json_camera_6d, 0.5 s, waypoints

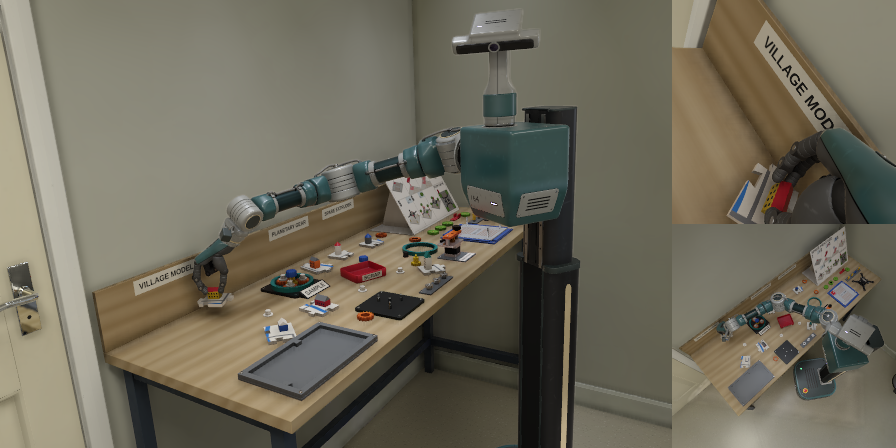R -320 169 1479, 7 96 26, -99 3 16, 25, tips 15 28 124, 23 66 125, 6 69 125, -10 43 56, -22 42 51. Base. Camera 582, -7 -97 -25
{"arm": {"position": [-0.320, 0.169, 1.479], "rotation": [-0.146, 0.264, -0.954, -0.987, 0.033, 0.160], "gripper": 0.025, "thumb": [0.015, 0.028, 0.124], "index": [0.023, 0.066, 0.125], "middle": [0.006, 0.069, 0.125], "ring": [-0.010, 0.043, 0.056], "little": [-0.022, 0.042, 0.051]}, "base": [0.000, 0.000, 0.000]}

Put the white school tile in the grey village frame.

{"arm": {"position": [-0.237, 0.152, 1.390], "rotation": [0.260, 0.226, -0.939, -0.964, 0.121, -0.238], "gripper": 0.010, "thumb": [0.014, 0.035, 0.123], "index": [0.023, 0.064, 0.125], "middle": [0.006, 0.063, 0.123], "ring": [-0.010, 0.043, 0.056], "little": [-0.022, 0.041, 0.051]}, "base": [0.000, 0.000, 0.000]}
